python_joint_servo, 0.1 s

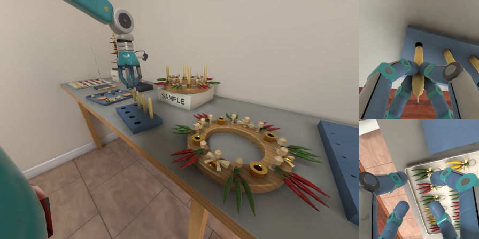R joints 85 87 -64 124 110 -94 119, 358 -321 245, -1 0 -100, 47 -88 -1, 40, tips 0 -27 123, 26 0 123, 0 27 123, -27 0 123. L joints 101 90 -120 89 -68 65 -36, 433 544 118, 0 0 -100, 72 -69 0, 8, tips 0 9 123, 10 0 123, 0 -12 123, -11 0 123. Torso joints 415. Base. Head 38 29. Camera 148 57 234, 69 55 -48, 62 -78 0
right.servo_j([1.488, 1.526, -1.109, 2.168, 1.920, -1.635, 2.084])
right.gripper.move(0.040)
right.move_thumb(0.000, -0.027, 0.123)
right.move_index(0.026, 0.000, 0.123)
right.move_middle(0.000, 0.027, 0.123)
right.move_ring(-0.027, 0.000, 0.123)
left.servo_j([1.760, 1.577, -2.099, 1.547, -1.191, 1.139, -0.635])
left.gripper.move(0.008)
left.move_thumb(0.000, 0.009, 0.123)
left.move_index(0.010, 0.000, 0.123)
left.move_middle(0.000, -0.012, 0.123)
left.move_ring(-0.011, 0.000, 0.123)
torso.move(0.415)
base.move(0.000, 0.000, 0.000)
head.move(0.672, 0.498)

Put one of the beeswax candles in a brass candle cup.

right.servo_j([1.488, 1.525, -1.109, 2.167, 1.919, -1.635, 2.083])
right.move_index(0.027, 0.000, 0.123)
left.servo_j([1.834, 1.557, -2.070, 1.584, -1.194, 1.216, -0.457])
left.gripper.move(0.000)
left.move_thumb(0.000, 0.001, 0.118)
left.move_index(-0.003, 0.000, 0.116)
left.move_middle(0.000, 0.001, 0.116)
left.move_ring(0.003, 0.000, 0.116)
